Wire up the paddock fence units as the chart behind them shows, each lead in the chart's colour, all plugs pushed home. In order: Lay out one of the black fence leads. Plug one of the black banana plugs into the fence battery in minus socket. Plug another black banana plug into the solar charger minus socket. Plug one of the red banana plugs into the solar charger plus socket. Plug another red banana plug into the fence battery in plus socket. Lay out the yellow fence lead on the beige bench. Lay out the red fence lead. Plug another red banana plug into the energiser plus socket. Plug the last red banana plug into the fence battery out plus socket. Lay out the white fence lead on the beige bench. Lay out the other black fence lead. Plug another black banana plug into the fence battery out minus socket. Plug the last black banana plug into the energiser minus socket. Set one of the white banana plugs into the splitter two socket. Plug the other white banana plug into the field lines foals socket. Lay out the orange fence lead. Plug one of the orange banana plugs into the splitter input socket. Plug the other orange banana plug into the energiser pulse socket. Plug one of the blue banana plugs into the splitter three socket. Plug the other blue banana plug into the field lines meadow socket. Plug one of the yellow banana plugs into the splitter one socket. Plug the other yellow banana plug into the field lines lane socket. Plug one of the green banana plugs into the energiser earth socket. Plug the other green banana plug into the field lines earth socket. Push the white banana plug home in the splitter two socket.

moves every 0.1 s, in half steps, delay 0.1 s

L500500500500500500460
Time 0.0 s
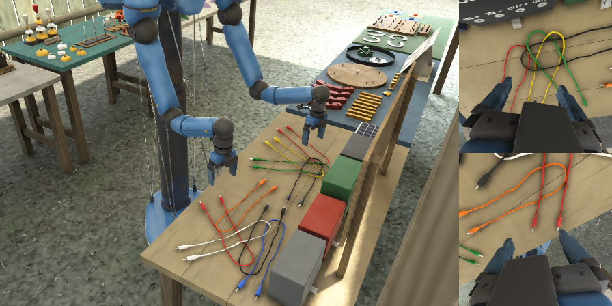C535 R501741549500600500422500437094e447706604 L601741624500600500422500437094e540702671

L508508503497498498460
L518522506493496495460
L533540512491494491460
L548556515487490488460
L548556515485490487471
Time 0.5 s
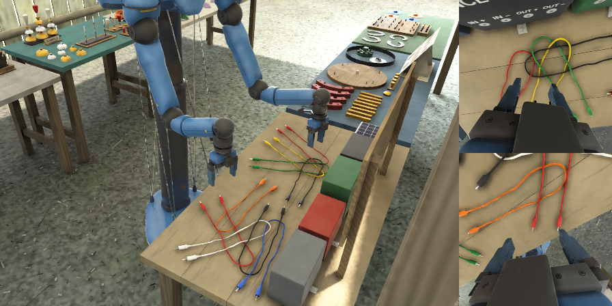C535 R501741549500600500422500437094e447706604 L607747625505600495425500434051e540703673

L537544514488492489500
L521524508493496493500
L508508503496498495500
hold
hold
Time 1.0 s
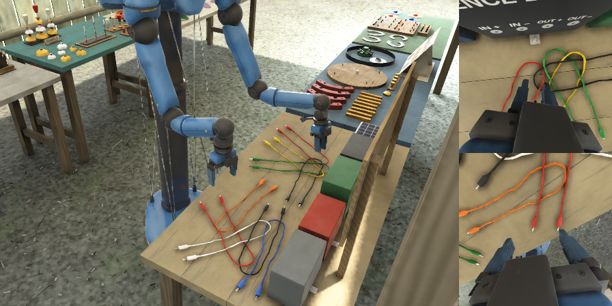C535 R501741549500600500422500437094e447706604 L614755628512598487428500431030e539704677

L500502500500500500492
L502522501500506500500
L503540502500512500500
L503550502502512501500
L502550501502510501500
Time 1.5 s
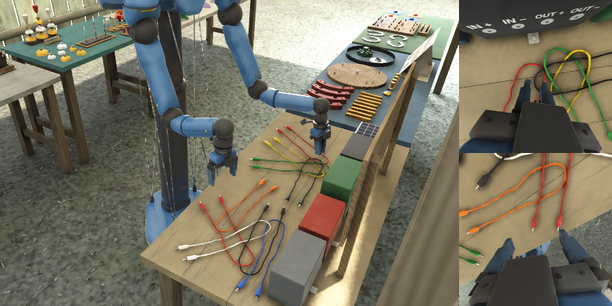C535 R501741549500600500422500437094e447706604 L614761628511598487424500435022e539705678

L500544500
L500534500498502499478
L500518500
hold
hold
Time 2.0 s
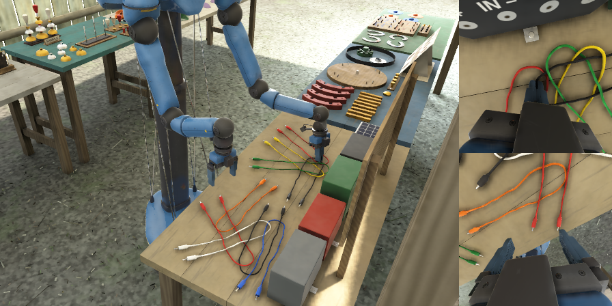C535 R500741549500600500422500437094e447706604 L615770628511598486422500437003e540704677

hold
L499504502
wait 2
L499486502496500492500
L499464502490500486500
L500436500490500483500
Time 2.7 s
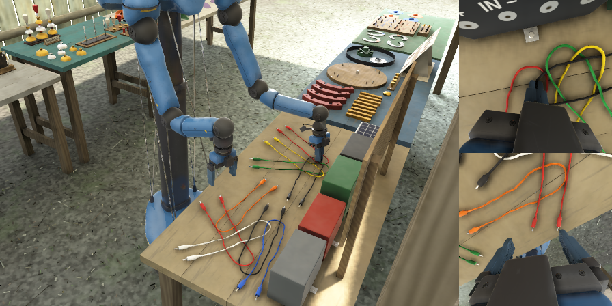C535 R501741549500600500422500437094e447706604 L615769628513598485422501438003e539705678

L499416502492500484500
L497408500492498484500
L500404500492498484500
L500404500492500484500
L501404498492500484500
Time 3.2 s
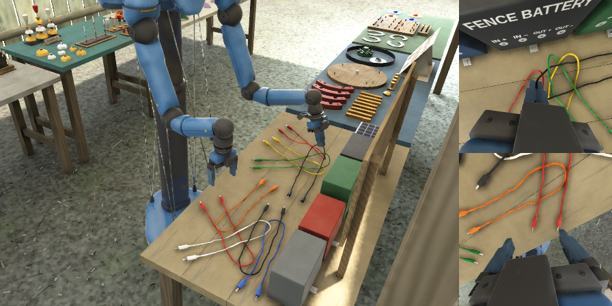C535 R501741549500600500422500437094e447706604 L614747628529593477423508436003e531709683

L500406500492500484500
L500404500492500484500
L500404500492500484500
L500404500490500483500
L500406500490500483500
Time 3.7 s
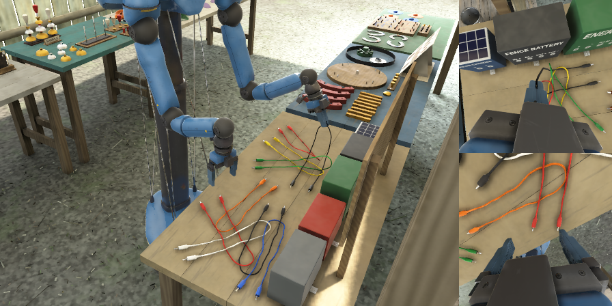C535 R501741549500600500422500437094e447706604 L614720628542585470425514436003e530709683

L500406500492498484500
L500404500490498486500
L500404500490500486500
L502404501492500484500
L500404500492498484500
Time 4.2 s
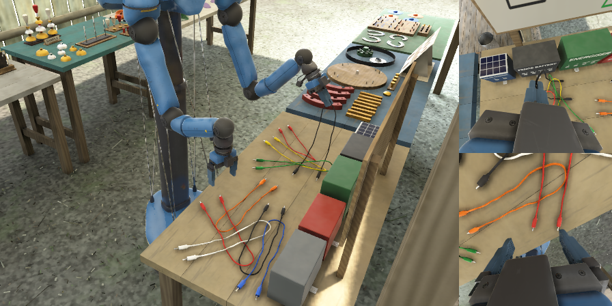C535 R501741549500600500422500437094e447706604 L614692628556574462428520433003e536706679

L500408500492498487500
L501414498494500488500
L501430498496500492500
L500450500496500495500
L499474502
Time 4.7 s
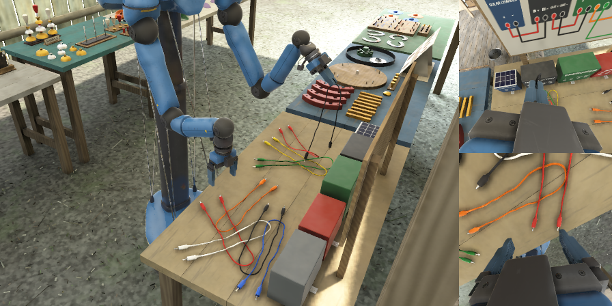C535 R501741549500600500422500437094e447706604 L615671628563566459431523432003e544701674

hold
L500498500
hold
hold
hold
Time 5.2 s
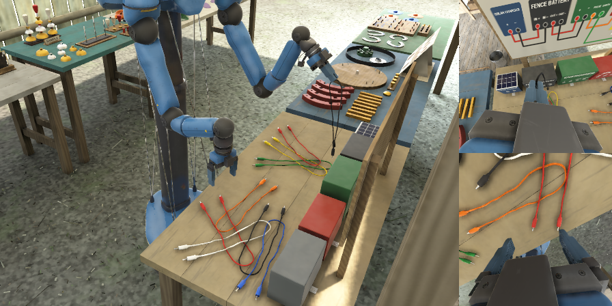C535 R501741549500600500422500437094e447706604 L615667628564565458431524431003e546700673

hold
hold
hold
hold
hold
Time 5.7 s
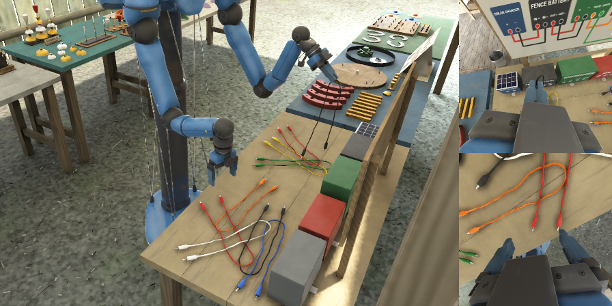C535 R501741549500600500422500437094e447706604 L615667628564565458431524431003e546700673

hold
hold
hold
hold
hold
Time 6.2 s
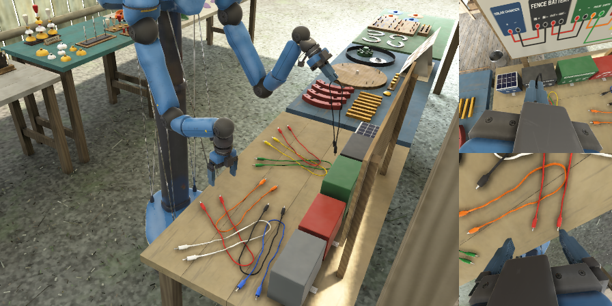C535 R501741549500600500422500437094e447706604 L615667628564565458431524431003e545700673

hold
hold
hold
hold
hold
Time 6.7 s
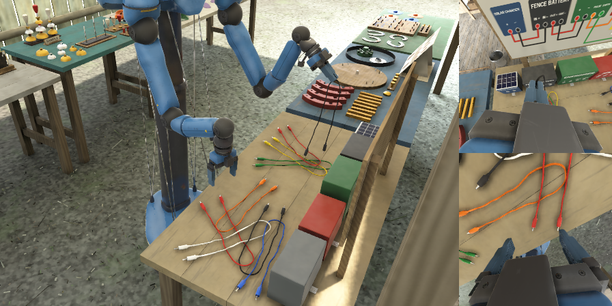C535 R501741549500600500422500437094e447706604 L615667628564565458431524431003e545700673

hold
hold
hold
hold
hold
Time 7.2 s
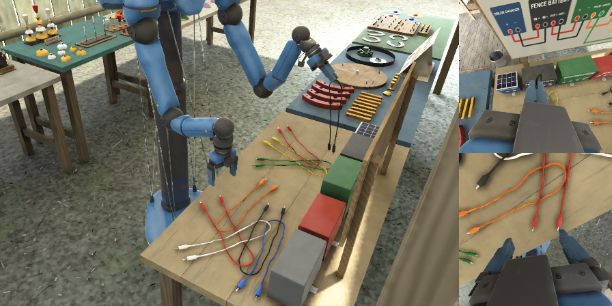C535 R501741549500600500422500437094e447706604 L615667628564565458431524431003e545700673

hold
hold
hold
hold
hold
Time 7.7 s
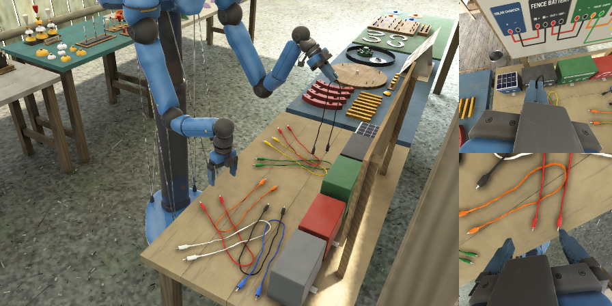C535 R501741549500600500422500437094e447706604 L615667628564565458431524431003e545700673

hold
hold
hold
hold
hold
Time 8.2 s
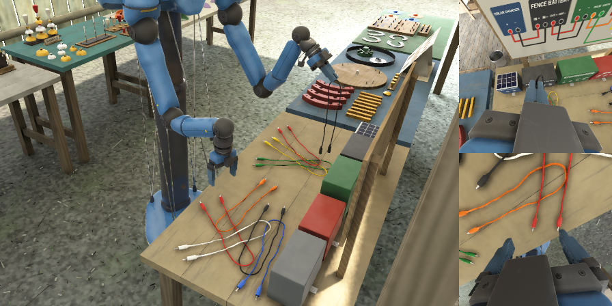C535 R501741549500600500422500437094e447706604 L615667628564565458431524431003e545700673

hold
hold
hold
hold
hold
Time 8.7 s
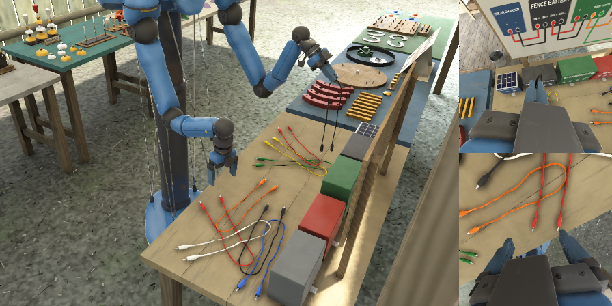C535 R501741549500600500422500437094e447706604 L615667628564565458431524431003e545700673

hold
hold
hold
hold
hold
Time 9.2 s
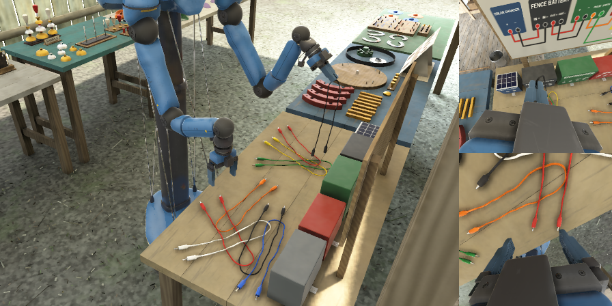C535 R501741549500600500422500437094e447706604 L615667628564565458431524431003e545700673

hold
hold
hold
hold
hold
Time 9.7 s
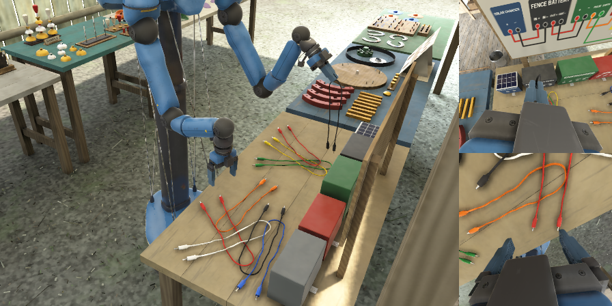C535 R501741549500600500422500437094e447706604 L615667628564565458431524431003e545700673

hold
hold
hold
hold
hold
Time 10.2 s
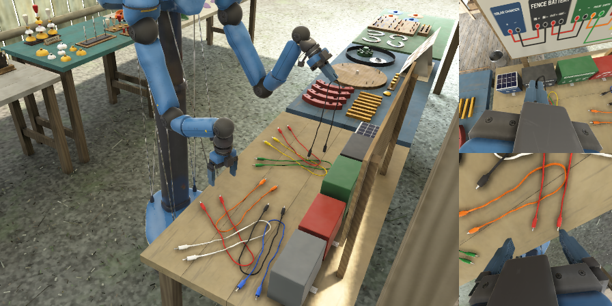C535 R501741549500600500422500437094e447706604 L615667628564565458431524431003e545700673

hold
hold
hold
hold
hold
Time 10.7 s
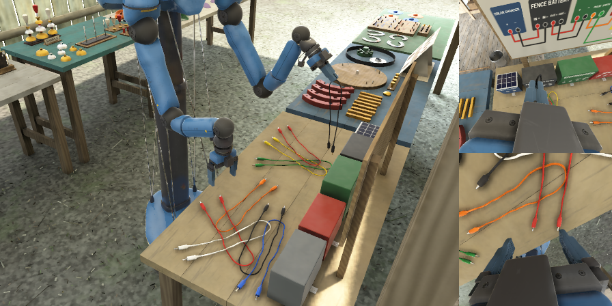C535 R501741549500600500422500437094e447706604 L615667628564565458431524431003e545700673

hold
hold
hold
hold
hold
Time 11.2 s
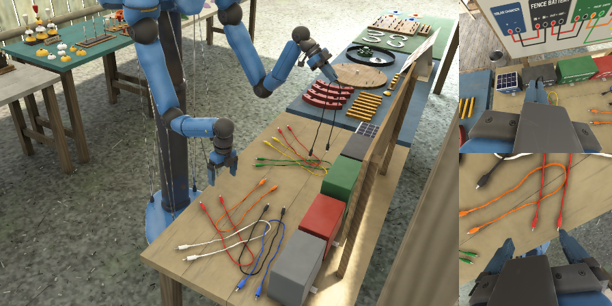C535 R501741549500600500422500437094e447706604 L615667628564565458431524431003e545700673

hold
hold
hold
hold
hold
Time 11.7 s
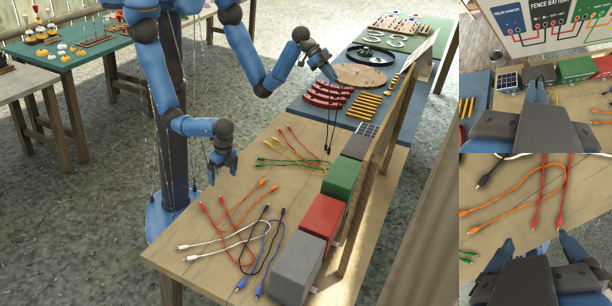C535 R501741549500600500422500437094e447706604 L615667628564565458431524431003e545700673

hold
hold
hold
hold
hold
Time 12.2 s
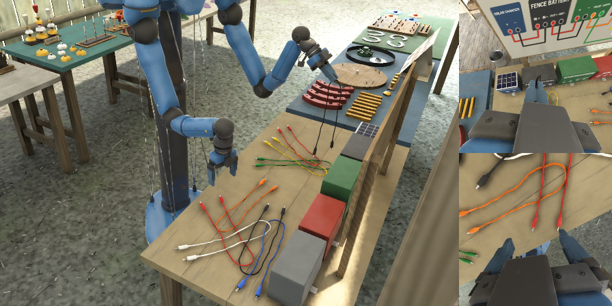C535 R501741549500600500422500437094e447706604 L615667628564565458431524431003e545700673

hold
hold
hold
hold
hold
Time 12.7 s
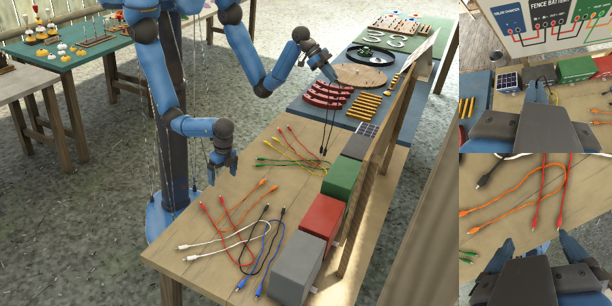C535 R501741549500600500422500437094e447706604 L615667628564565458431524431003e545700673

hold
hold
hold
hold
hold
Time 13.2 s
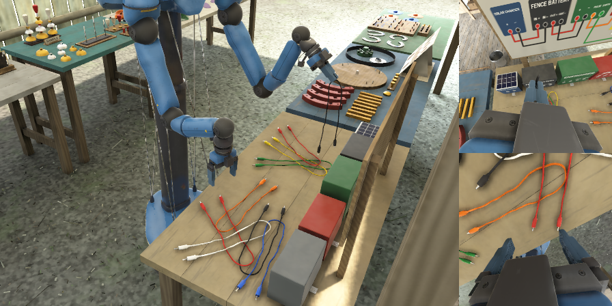C535 R501741549500600500422500437094e447706604 L615667628564565458431524431003e545700673

hold
hold
hold
hold
hold
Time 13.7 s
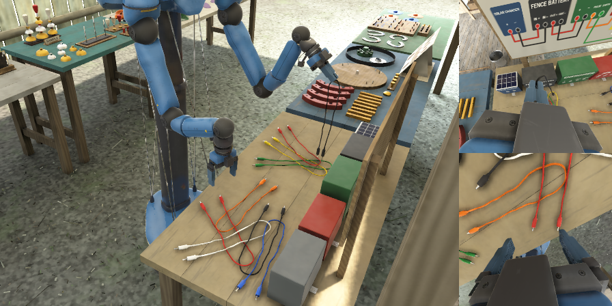C535 R501741549500600500422500437094e447706604 L615667628564565458431524431003e545700673

hold
hold
hold
hold
hold
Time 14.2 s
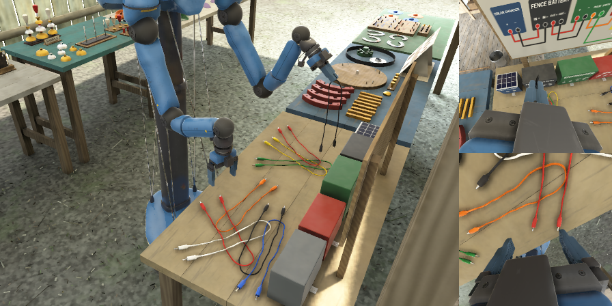C535 R501741549500600500422500437094e447706604 L615667628564565458431524431003e545700673

hold
hold
hold
hold
hold
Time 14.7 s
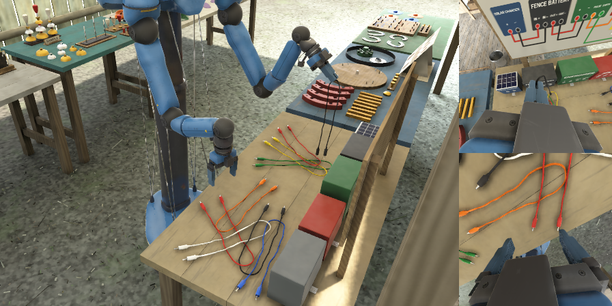C535 R501741549500600500422500437094e447706604 L615667628564565458431524431003e545700673

hold
hold
hold
hold
hold
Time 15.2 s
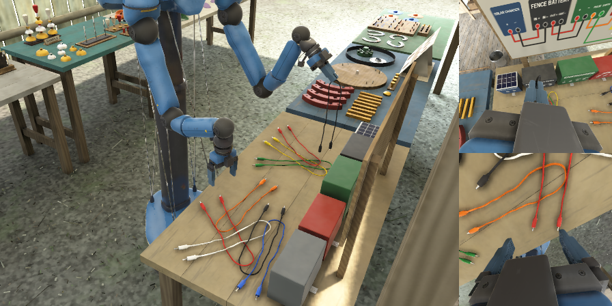C535 R501741549500600500422500437094e447706604 L615667628564565458431524431003e545700673

hold
hold
hold
hold
hold
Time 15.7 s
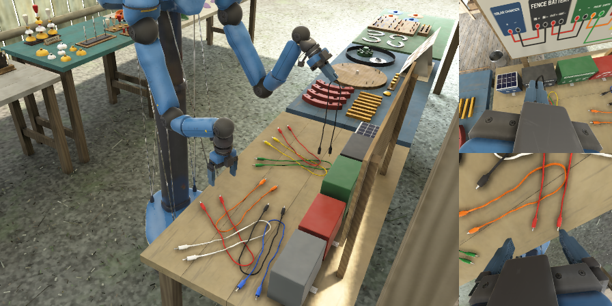C535 R501741549500600500422500437094e447706604 L615667628564565458431524431003e545700673

hold
hold
hold
hold
hold
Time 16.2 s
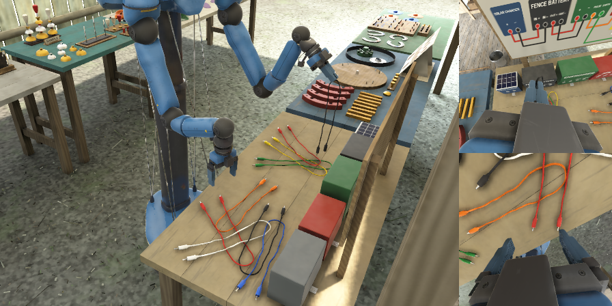C535 R501741549500600500422500437094e447706604 L615667628564565458431524431003e545700673

hold
hold
hold
hold
hold
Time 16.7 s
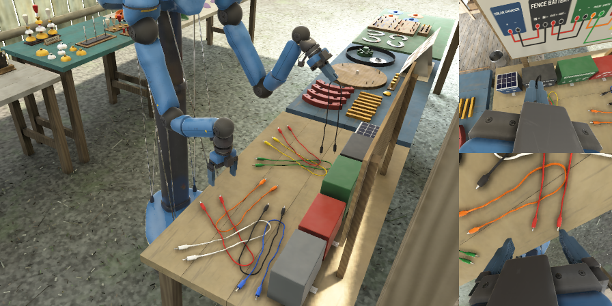C535 R501741549500600500422500437094e447706604 L615667628564565458431524431003e545700673

hold
hold
hold
hold
hold
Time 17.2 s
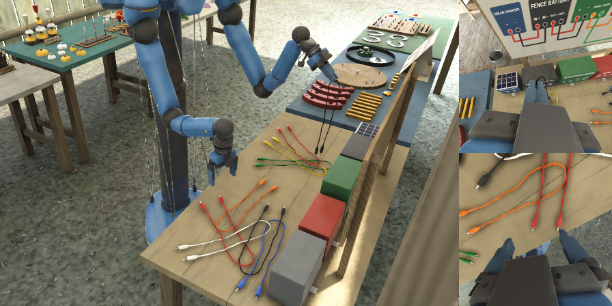C535 R501741549500600500422500437094e447706604 L615667628564565458431524431003e545700673

hold
hold
hold
hold
hold
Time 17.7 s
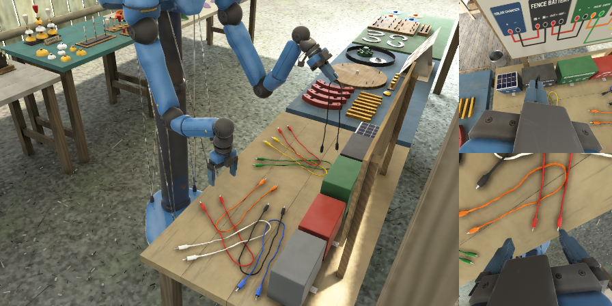C535 R501741549500600500422500437094e447706604 L615667628564565458431524431003e545700673

hold
hold
hold
hold
hold
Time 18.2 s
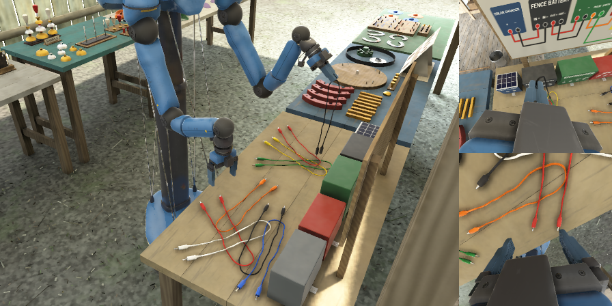C535 R501741549500600500422500437094e447706604 L615667628564565458431524431003e545700673

hold
hold
hold
hold
hold
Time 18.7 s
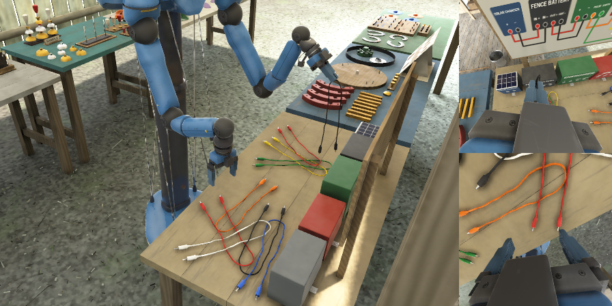C535 R501741549500600500422500437094e447706604 L615667628564565458431524431003e545700673

hold
hold
hold
hold
hold
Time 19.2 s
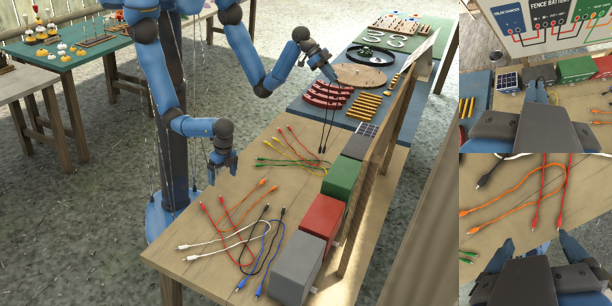C535 R501741549500600500422500437094e447706604 L615667628564565458431524431003e545700673

hold
L506500516504498498500
L513500537506498495500
L521500560510498493500
L526502577516498492500
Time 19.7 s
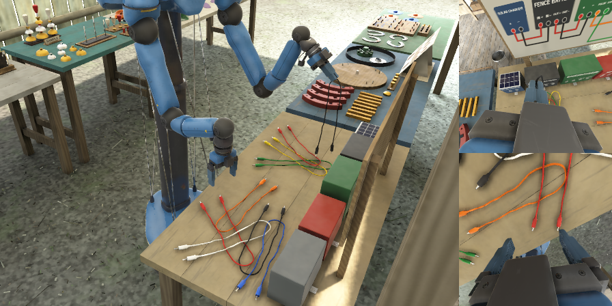C535 R501741549500600500422500437094e447706604 L616667631565564460432526432003e546700674

L531502594520496490500
L538502606523496489500
L541500611525496489500
L540502612527496490500
L537504610525496493500
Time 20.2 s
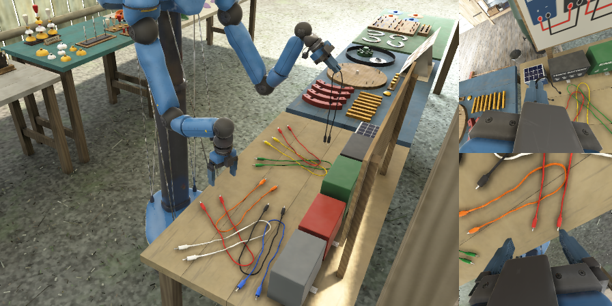C535 R501741549500600500422500437094e447706604 L625668657572564474437545437003e548701684

L533510602523496495500
L519528577520496500500
L501550550514498505500
L481564513506500509500
L462572485500500514500
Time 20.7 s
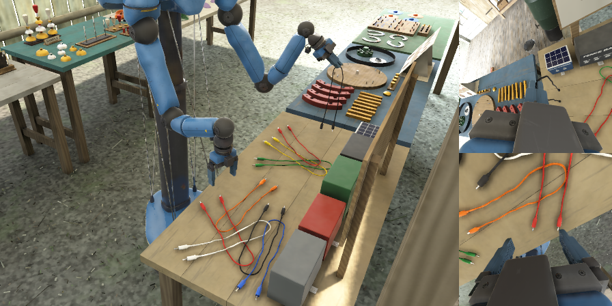C535 R501741549500600500422500437094e447706604 L632675681574566488439558445003e547704694

L443576466497502518500
L430578457496504522500
L424580455495504524500
L424580455496504526500
L423580457496504526500
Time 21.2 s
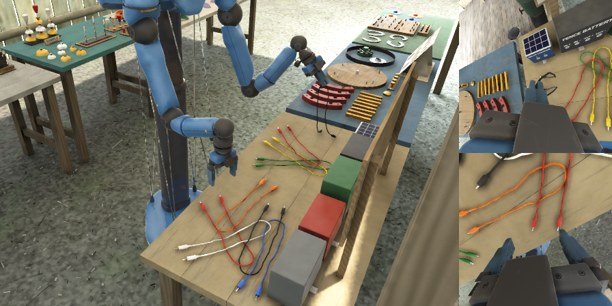C535 R501741549500600500422500437094e447706604 L616696672561578486429545446003e530711693

L424578455497504525500
L424578455500502524500
L424580455500502524500
L425580456498502523500
L425578456498502520500
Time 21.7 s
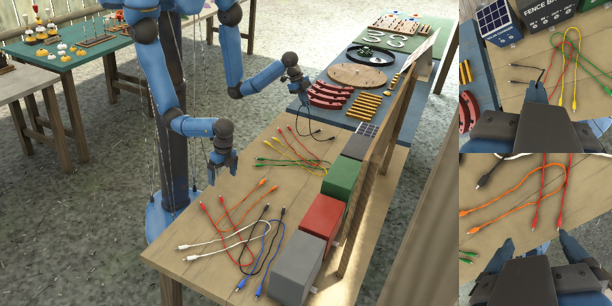C535 R501741549500600500422500437094e447706604 L595718660541590483420527447003e514714695

L423578457497502515500
L423578457496504512500
L425578456494502508500
L425578456493502507500
L424578455493502507500
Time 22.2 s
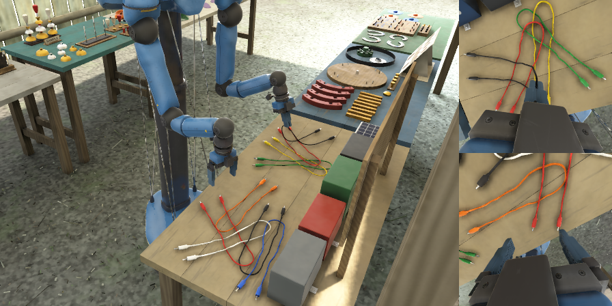C535 R501741549500600500422500437094e447706604 L575740648528594480416514448003e498715704

L427576458493502507500
L436568462493502507500
L444558468493502507500
L457544474
L470530481496502502527
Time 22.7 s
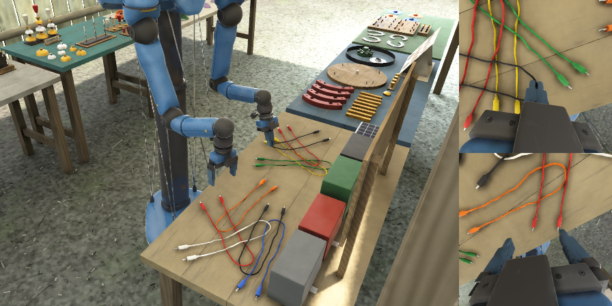C535 R501741549500600500422500437094e447706604 L556759637522594474414506449003e492713713

L484516491
L496504499499500502500
L500498500
hold
hold
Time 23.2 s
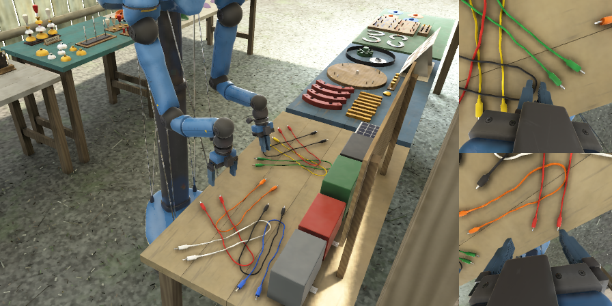C535 R501741549500600500422500437094e447706604 L552764635521594473414504449022e492713715

L500500500
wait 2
L502480501498490499500
L511462505497478500500
L540462516497464500500
L572468530498452499500
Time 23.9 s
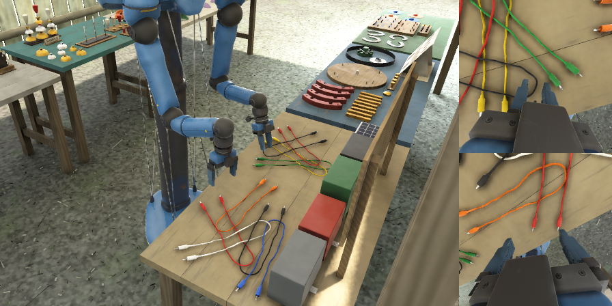C535 R501741549500600500422500437094e447706604 L553760635523594473418503442030e492713715

L595476539498444499500
L606486544498442499500
L609492546498442499500
L609494546498442496500
L608496548498442496500
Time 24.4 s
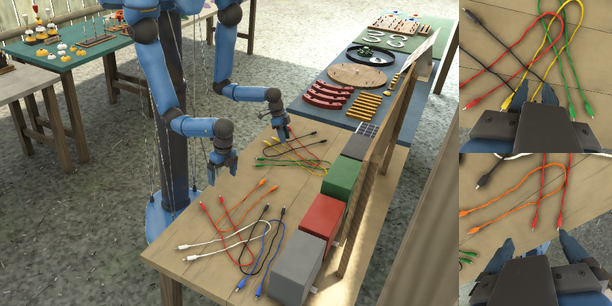C535 R501741549500600500422500437094e447706604 L578754646534593486457502410030e498715705

L608498548500442497500
L608500548500440497500
L608502548500440497500
L605502548500442497500
L601502545501446496500
